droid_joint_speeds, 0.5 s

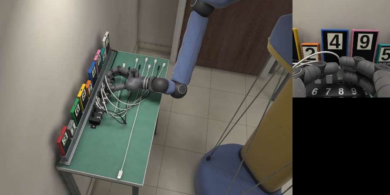R joints 6 45 -59 94 84 -33 125, 665 -543 884, 79 -61 -9, -61 -79 -4, 3, tips 0 -16 159, 15 5 160, -15 14 161. Torso joints 928. Base. Camera 896 324 1889, -28 -54 -79, -91 41 4

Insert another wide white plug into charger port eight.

[-0.06, -0.03, 0.12, 0.00, -0.08, -0.03, -0.06, 1.00, 0.000, 0.000, 0.000, 0.000, 0.000, 0.000, 0.000, 0.000, 0.000, 0.000, 0.000, 0.000, 0.000]
